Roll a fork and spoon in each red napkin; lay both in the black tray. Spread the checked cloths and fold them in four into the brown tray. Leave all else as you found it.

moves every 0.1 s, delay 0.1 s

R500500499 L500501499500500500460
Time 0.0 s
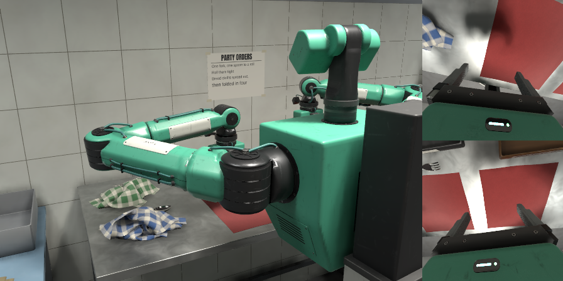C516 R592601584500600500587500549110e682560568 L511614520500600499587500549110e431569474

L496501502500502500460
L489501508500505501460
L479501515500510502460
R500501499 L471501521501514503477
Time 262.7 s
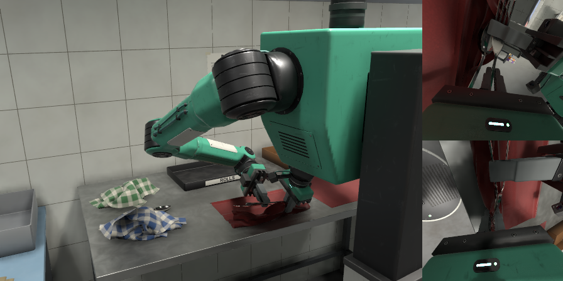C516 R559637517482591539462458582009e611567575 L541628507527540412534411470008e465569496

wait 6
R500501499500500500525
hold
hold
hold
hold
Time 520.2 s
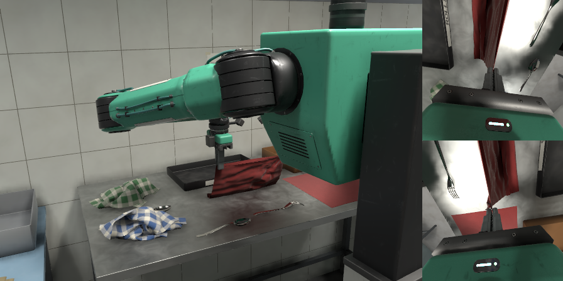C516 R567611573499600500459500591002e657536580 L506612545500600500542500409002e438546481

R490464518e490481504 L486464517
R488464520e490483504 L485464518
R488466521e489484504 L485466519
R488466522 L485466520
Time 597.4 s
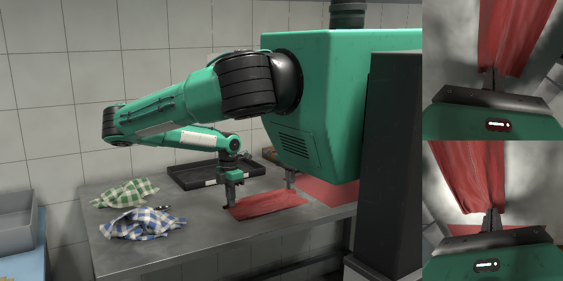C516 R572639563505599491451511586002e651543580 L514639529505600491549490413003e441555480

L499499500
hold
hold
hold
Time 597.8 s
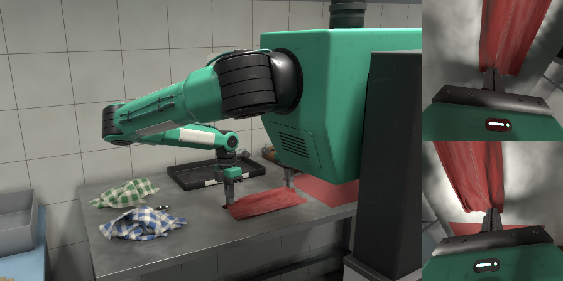C516 R572638564507599488451514586002e650543581 L514638530507599489549487414003e441555481

R499499501498500499500 L499499501498500499500
R499497502496500498500 L499497502496500498500
R497495504494500497500 L497495504494500497500
R496494506493500496500 L496494505493500496500
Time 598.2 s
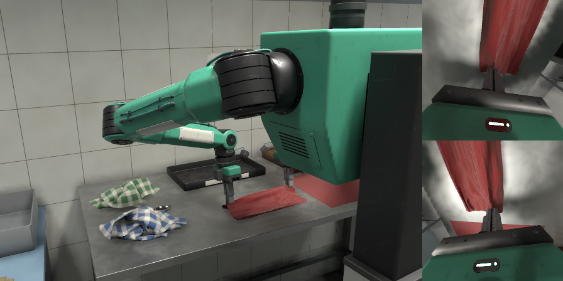C516 R572637564508599485451517586002e650543581 L513638530508599486548484414002e441555481

R496493506493500495500 L496494506492500495500
R497494506492500495500 L496495506492500495500
R496495507492500495500 L495496507492500496500
R496497507492500495500 L495497507492500496500
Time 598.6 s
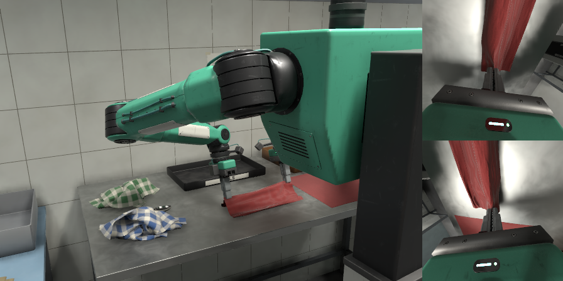C516 R570634567514595474453530583002e646542582 L512635533515595474547470417002e442555483

R496498508493500495500 L495498508492500496500
R495498507493500495500 L495498508493500496500
R496497506494500496500 L496498506494500497500
R497498504495499498500 L498498503496500497500
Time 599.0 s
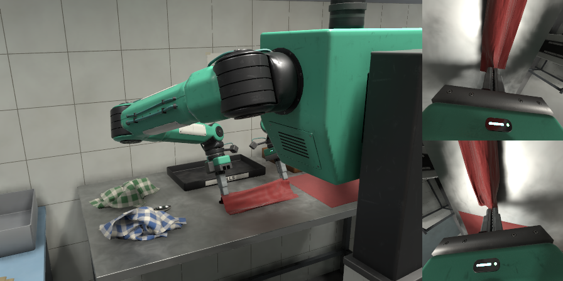C516 R568633571522590462456544578002e640544583 L509633537522590463544457422002e445556486

hold
L500500499499500500500
L500501499
hold
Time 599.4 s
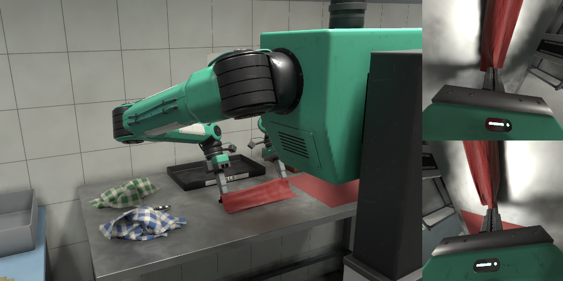C516 R567632572523588459456547577002e637544583 L509633538523589460544454423002e446556487

hold
R500500499
hold
R499501501498500499500e494498501 L499501501499500499500
R498502502496500497500 L498502503497500498500
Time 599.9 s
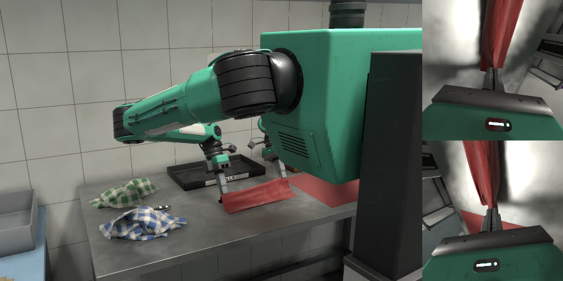C516 R567632572523588459456547576002e637544583 L509633538523588459544453423002e446556487

R497503504495500496500 L496504505494500497500
R497505506493500496500 L496505506493500496500
R496505507492500496500 L496505506493500496500
R496505506493500495500 L496504506493500496500
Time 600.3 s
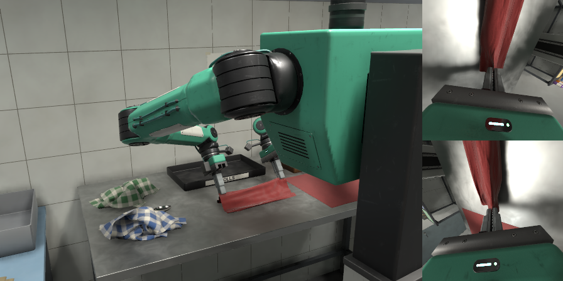C516 R566634574527584452458555572002e632546583 L508634540527584453541446427002e449558489

R496505505493500495500 L496505506493500496500e515504513
R496506506494500496500 L496506506493500496500
R497506506494500497500 L497507506493501497500
R497507505494500496500 L497508506494501497500
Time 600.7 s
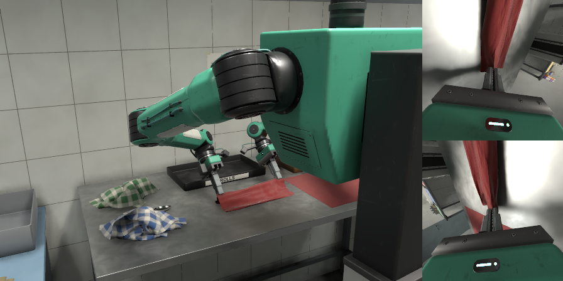C516 R564636578533575443463566565002e624550582 L506636544533576443537434434002e455561493

R496507505494500496500 L496507506494500497500
R496507505494500496500 L496507505494500496500
R497507505494500497500 L497508505494500496500
R497507505495500497500 L497508505494500497500
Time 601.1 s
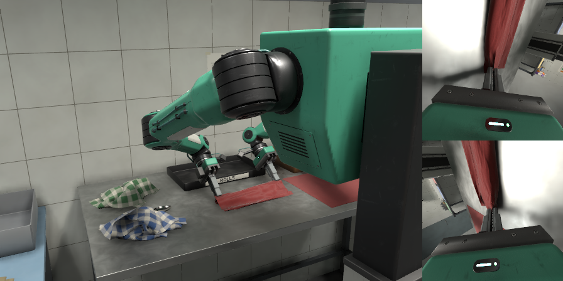C516 R563639580536567435467574558002e615555580 L504639546536568436533426441002e463564498

R498506503496500497500 L498506504495500498500
R499505501497500498500 L499505502497500499500
L499503500499500499500
hold
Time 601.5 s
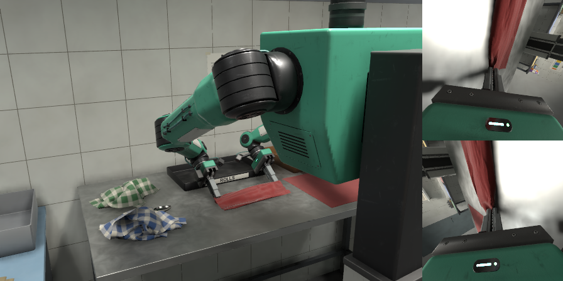C516 R562641582538562431470579554002e608559577 L503642548539562432531422446002e472567502

hold
R500501500500500500510 L500501499500500500510
hold
hold
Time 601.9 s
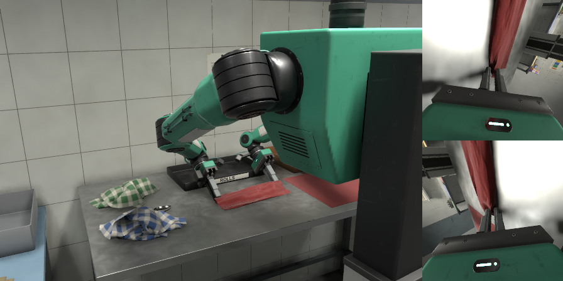C516 R562641582538562431470579554012e608560577 L503642548539562432530421446012e472567502

hold
L500501499
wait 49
R498498503 L498499503
R496496506 L496496506
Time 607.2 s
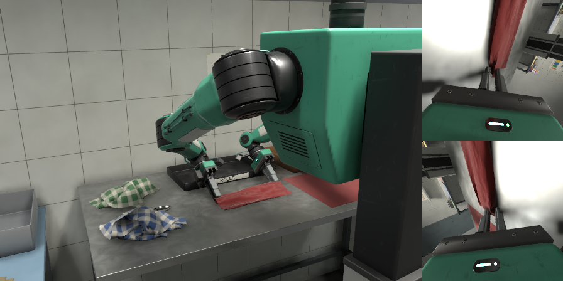C516 R562641582538562431470579554012e608560577 L503642548539562432530421446012e472567502

R495494507503500502500 L496493507504500502497
R497493505507500504500 L497493505507500505500
R499491502511500506500e519479512 L498492502511500507503
R500492499513500508500 L500492499513500507500e468483487
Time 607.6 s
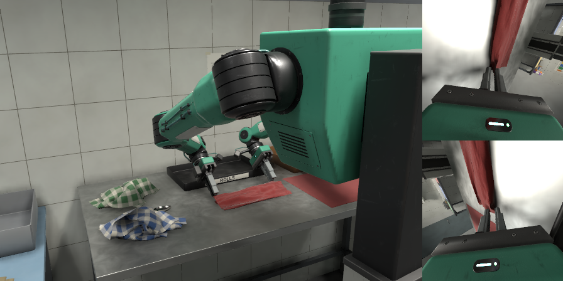C516 R560638585536568436467574559012e609557578 L501639552536568436534427441010e470565502

R500493498514500508500 L500493498514500507500
R500494498514500508500 L501493498514500508500
R501495497514500508500 L502494497514500508500
R502496495514500508500 L503495495514500508500
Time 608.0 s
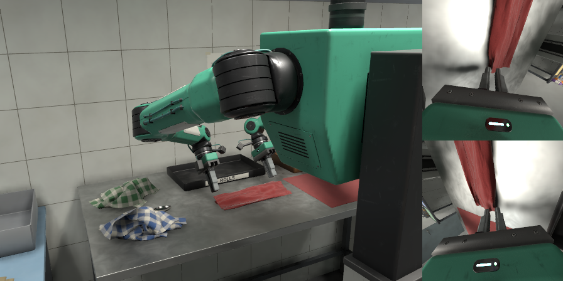C516 R560635585529582450460558571012e621548583 L501636551528582450540443428012e457558496

R504498492514500508500 L504498492514500508500
R505500491513500508500 L505500490513500507500e482489486
R506501490513500508500 L505501489514500507500e484489488
R505501491513500508500 L506500490514500507500e487490490
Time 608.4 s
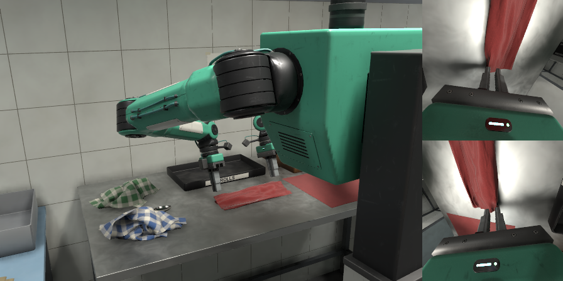C516 R561634582517594471454534582012e632542584 L503635548516594471546467418012e448553490

R505501491514500508500 L506500490514500508500
R505501490514500508500 L505501490513500508500
R505500491514500508500e519494498 L505500490513500508500
R505500491513500508500e516495498 L505500491513500507500
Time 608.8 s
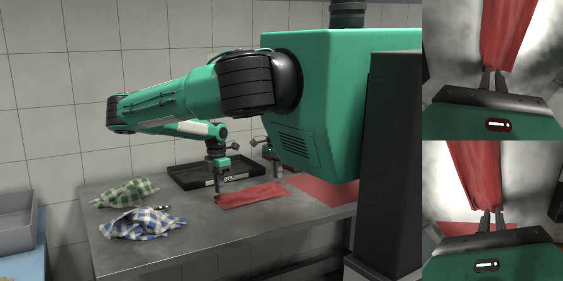C516 R563634578506599492451510587012e642539583 L505635544504600492549490413012e443549486

R504500492510500507500e513497498 L505500492511500506500
R503500494507500505500e509500498 L504500493508500504500
R501500497504500502500e503498500 L502500497504500502500
hold
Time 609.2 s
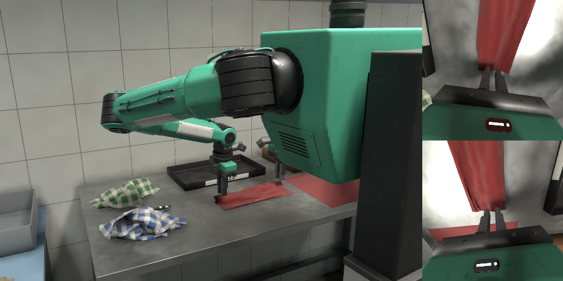C516 R564634575497600505451494587012e648538582 L507634542497600506549507413012e440548483

hold
hold
hold
hold
R500503499500500500514 L500503499500500500515
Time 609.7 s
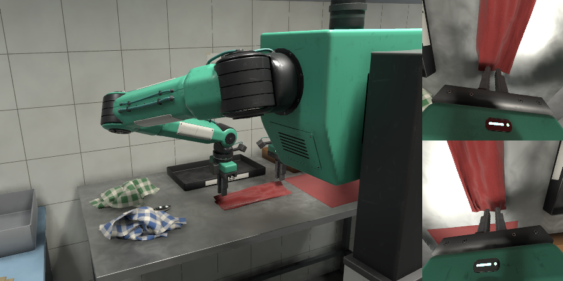C516 R564634575497600506451493587012e648538582 L507634542496600506549507413012e440548483

R500506499 L500506499
R500509499 L500509500
R500511499 L500512500
R500512499 L500513500
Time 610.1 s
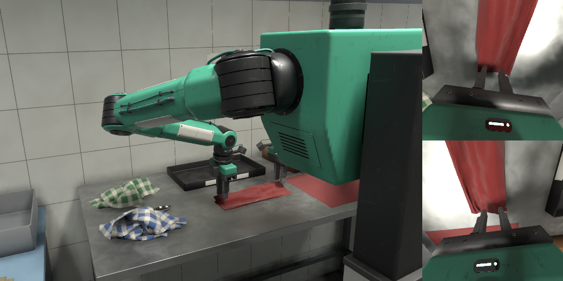C516 R564637575497600506451494587026e647539582 L507637542497600506549507413027e441549484

R500513499 L500512500
R500513499 L500512500
R500512499 L500512499
R500509499 L500510499
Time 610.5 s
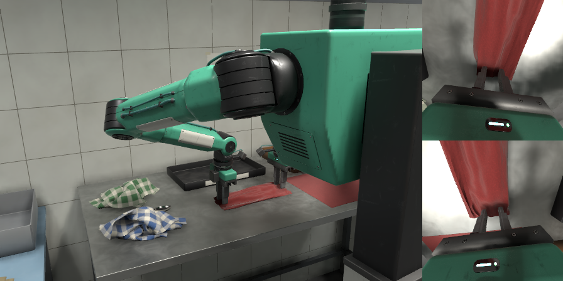C516 R564642575497600506451494587026e646542582 L507642542496600506549507413027e442552484

R500507499 L500507500
L500504500
R501503499
hold
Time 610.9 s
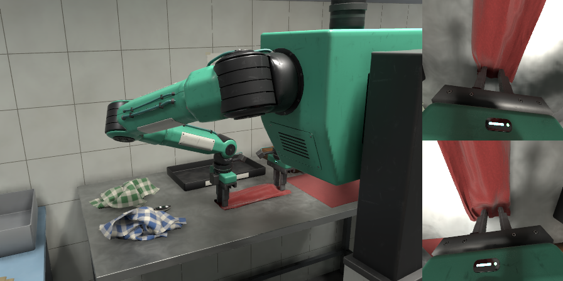C516 R564644575497600506451493587026e645543582 L507644542496600506549507413027e443554484

R501503500500500500500
R501503500500500500497 L500503499500499500497
hold
R501503499500500500497
L499503499500500500497
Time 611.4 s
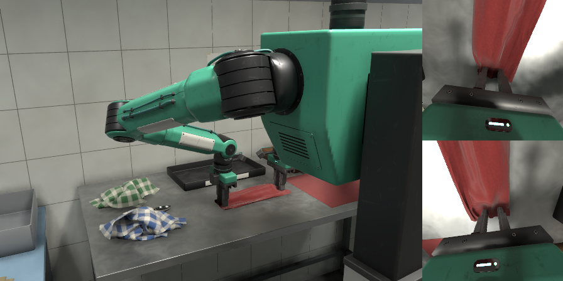C516 R564644575496600506451493587023e645543582 L507644542497600506549507413024e443554484

R501503499500500499497
L500503499500500500497
R501503498500500500497 Le501497502
L500503499500500500497
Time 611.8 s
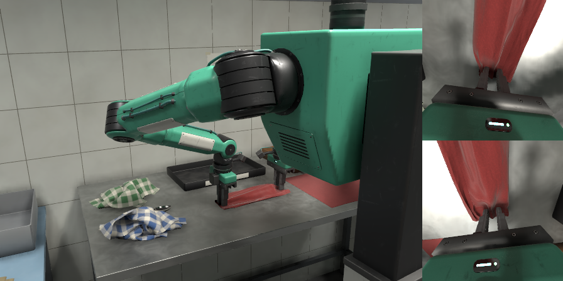C516 R564644576497600506451493587018e645543582 L507644542497600507549507413018e443554484

R502503499499500500497
L500503498500500500497
R501503499500500499497
L500503498499500500497
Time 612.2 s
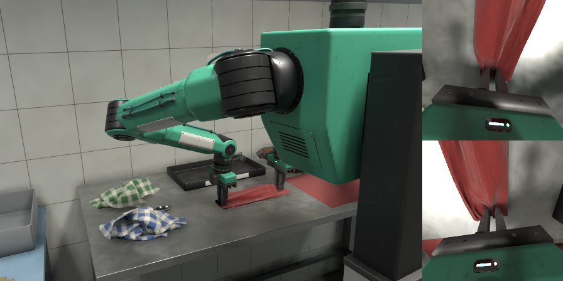C516 R564644576496600506451493587012e646543582 L507644542497600507549508413013e443553484

R502503499500500499497
L500503499500500500497
R501503499500500500497
L499503499500500500497
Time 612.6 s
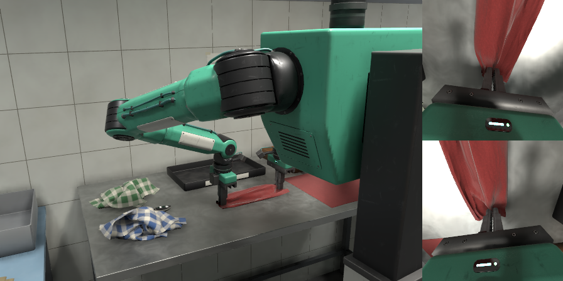C516 R564644575496600506450493587003e645543582 L507644542497600507549508413004e443553484

hold
hold
hold
R502503499500501499508
L500503499499500500508
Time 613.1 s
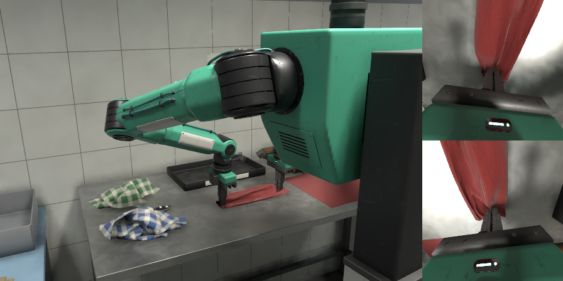C516 R564644575496600506451492587002e645543582 L507644542497600507549508413002e443553484

hold
hold
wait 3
R501503499499500500506 L500503499500500501506
hold
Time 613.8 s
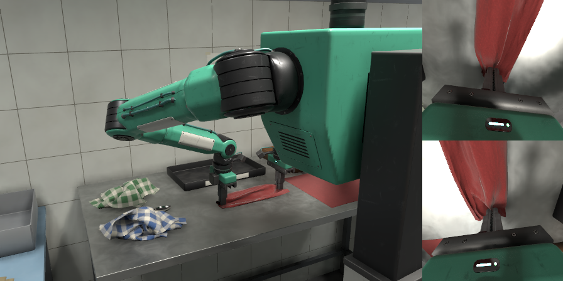C516 R564644575496600506451493587003e645543582 L507644542497600507549508413003e443553484

hold
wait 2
R501501500500500499500 L499500499499500499500
R501498501499500498500 L498497500498500499500
R500493503498500498500 L497494502498500499500
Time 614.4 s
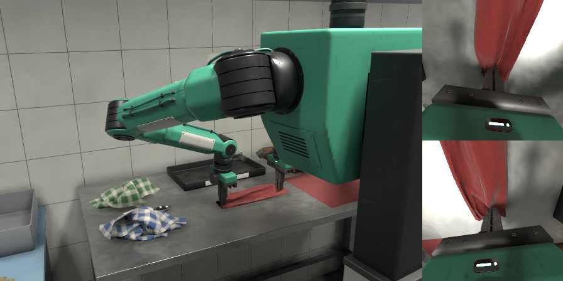C516 R564644575496600506451493587003e645543582 L507644542497600507549507413003e443553484

R499489503497500499500 L497490503498499499500
R498489504498500499500 L497488504498500499500
R497489505499500499500 L497489504498500499500
R496489505499500499500 L497490505498500499500
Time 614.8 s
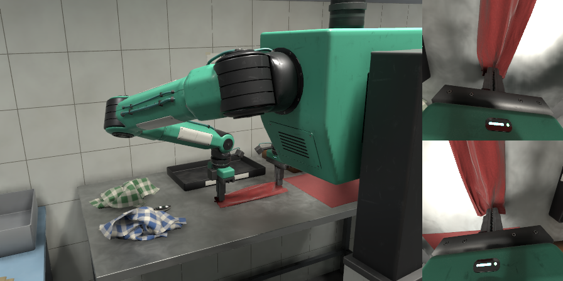C516 R563640577498600502451497587003e645541582 L506641544498600504549504413003e442550484

R497490505498500499500 L497490505
R498492504 L498491504499500499500
R498494502 L498494502
R499497501 L499498500
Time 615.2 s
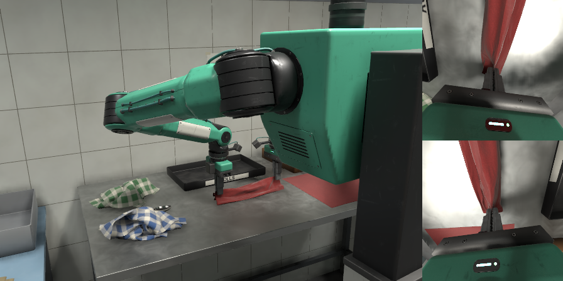C516 R562635580500600500451500587003e645539583 L504636546500600501549501413003e442548485

hold
hold
hold
hold
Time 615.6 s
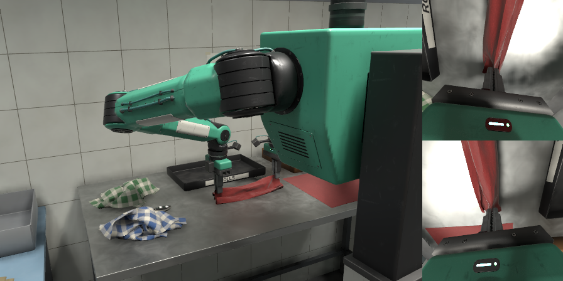C516 R562634580500600500451500587003e645538583 L504635547500600501549501413003e442548485

hold
hold
hold
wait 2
R499495501 L499494502
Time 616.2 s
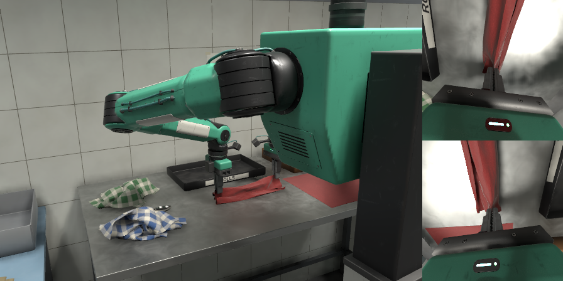C516 R562634580500600500451500587003e645538583 L504635547500600501549501413003e442548485

R498488504e497490502 L497488504
R496481507e498487502 L494481508
R494477510 L492477511
R492477514502500501500 L490476516502500502500
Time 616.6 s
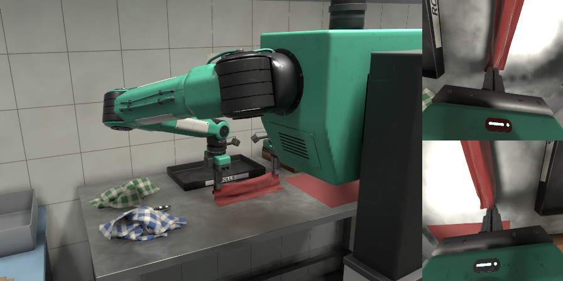C516 R561630582500600500451500587003e644535583 L503630549500600501549501413003e441545485

R491479517504500502500 L490478518504500503500
R489479518505500503500 L489479520505500503500e500485504
R488480519505500503500 L488481520505501503500e501485505
R487483520505500502500 L487483521505501503500
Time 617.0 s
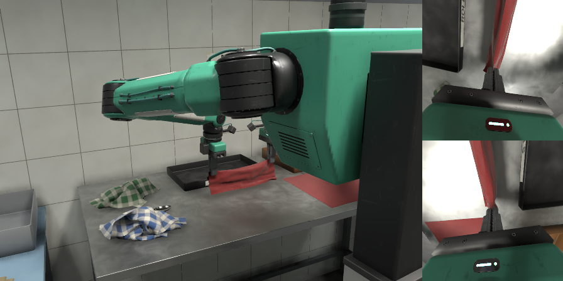C516 R557621588498600504451495587003e644531584 L499621556498600505549505413003e441539487

R487487522505501502500 L486486523506500503500
R486491524506501503500 L485491525506500503500
R485495524506501503500e488495502 L485496526505501503500
R485497525505501503500 L484498527505501503500e507497509
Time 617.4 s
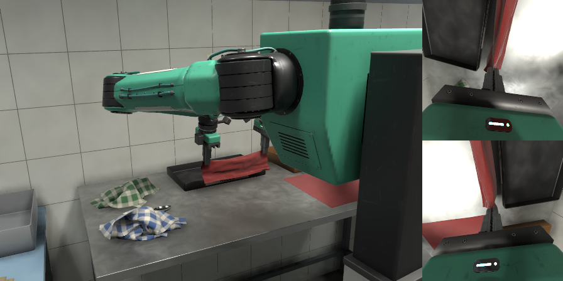C516 R551613599494599512452486587003e642529584 L492614567493599513548515413003e441536488

R484498526505501503500 L484498527505501503500
R484498527505500503500 L484497528505501503500
R485500526505500503500 L485501526505501502500
R484499526505501503500 L484500527505501503500
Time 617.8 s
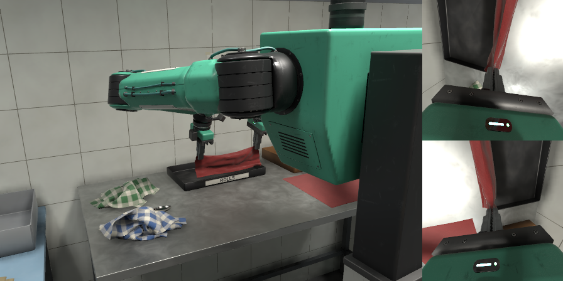C516 R544612611490598519454478586003e636527585 L485613580489597520546523414003e445535492

R484501525505501503500 L484500527505501503500
R485503525505501503500 L484502527505500502500
R485505525505501502500 L484505526505500502500e511505510
R485506524505500502500 L485507526505500502500e513505512
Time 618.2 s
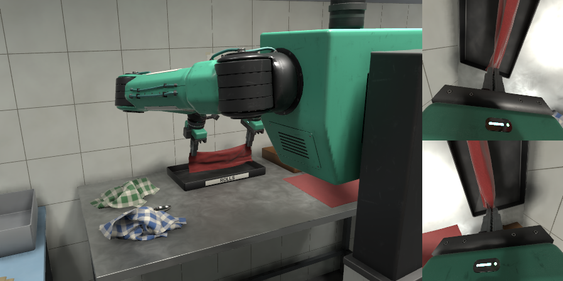C516 R538613623486596526456471585003e630530585 L478613592487595527544530415003e448537495

R485507525504500502500 L485507526504501502500e514507511
R485508525504501503500 L485508525504501503500e515508512
R485507524504501503500 L485508526504500503500e518508513
R486508524504500502500 L485508526504500502500e520510514
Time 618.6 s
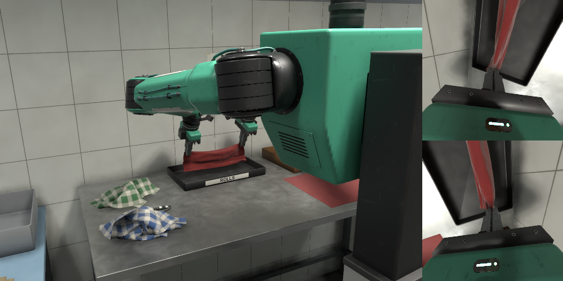C516 R531616634484593532457464583003e621533585 L472616604484593532542536417003e454539500

R485507524504500502500 L486507525505500502500e520510514
R488506519504501502500 L488506520504500502500
R492504513 L491504514
R496502506502500501500 L496502506502500501500
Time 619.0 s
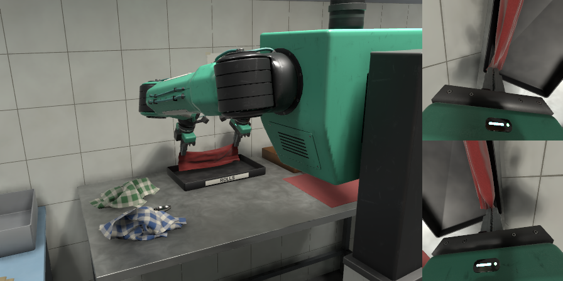C516 R526619644482592536459460582003e613538584 L466619614482591537541541419003e462543505

L499500501
R500499499
hold
hold
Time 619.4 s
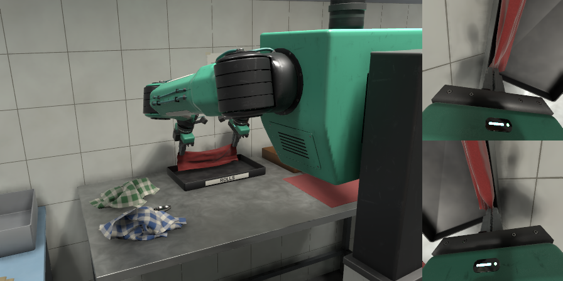C516 R524620646481591538459458581003e611539583 L464620617481590539541543419003e464544506

hold
hold
hold
R501499499 L501499499
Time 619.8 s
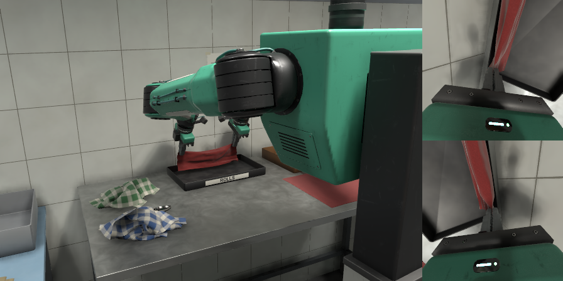C516 R524620647481591538459458581003e611539583 L464620617481590539541543419003e464544506

hold
hold
hold
hold
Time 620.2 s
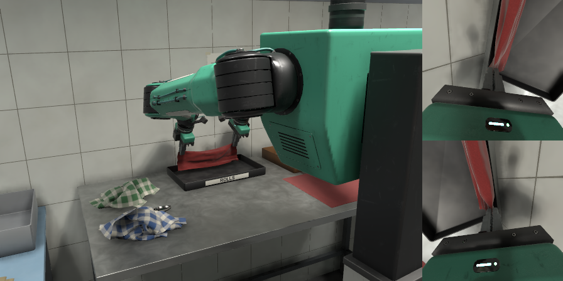C516 R524619647481591538459458581003e612538583 L465620617481590539541543419003e464544506

hold
hold
hold
hold
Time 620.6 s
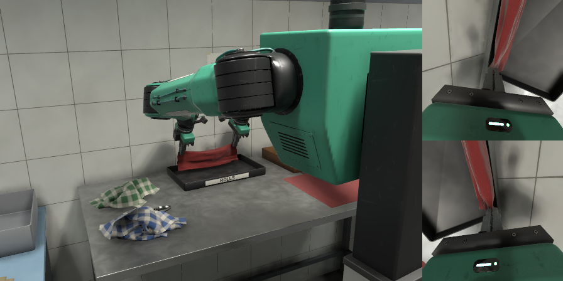C516 R524619647481591538459458581003e612538583 L465620617481590539541543419003e464544506

hold
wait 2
R501502497 L501502497
R502504496 L502504496
R503507495 L502507495
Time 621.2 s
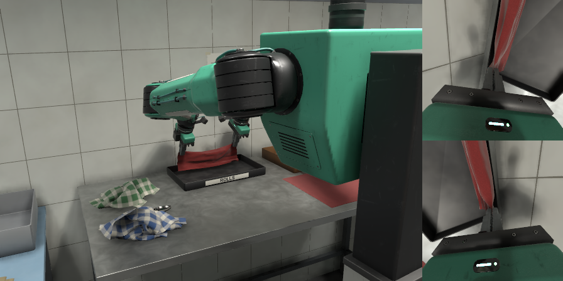C516 R524620646481591538459458581003e612539583 L465620616481590539541543419003e464544506

R502509495 L502509495
R501510498 L501510497
R500510501 L500511500
R499511502 L499511502
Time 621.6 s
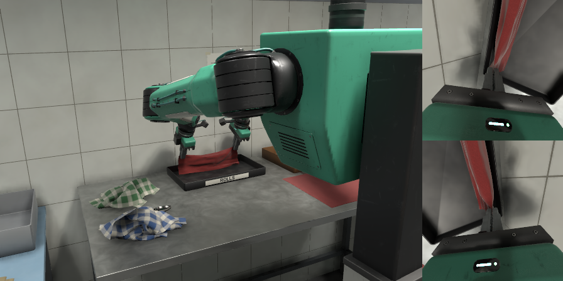C516 R525624645481591538459458581003e612540583 L465624615481590539541543419003e464546506

R498511502 L498511502
R498510502 L498510503
R498510502 L498510503
R499508502 L499508502
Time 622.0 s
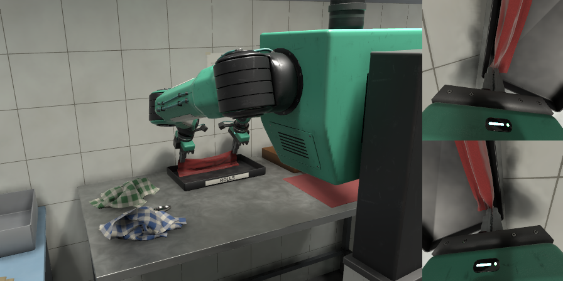C516 R524628647481591538459458581003e609544582 L464629617481590538541543419003e468550507

R499505501 L500506501
R500503500
hold
hold
